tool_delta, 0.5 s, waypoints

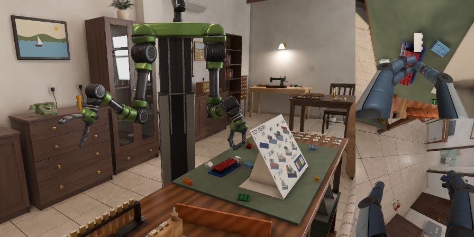R -497 296 1149, -48 53 -71, -31 -85 -43, 126, tips 0 -75 146, 12 74 147, -12 74 147. L 298 438 1307, -12 99 -3, 84 9 -53, 0, tips 0 5 143, 12 -5 144, -12 -5 145. Base. Camera 1350, -1 20 98, 100 3 0

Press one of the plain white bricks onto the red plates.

R500500498500500500500i500500500m500500500 L543508522505478489534t500522502i500480502m500479501 B500500500
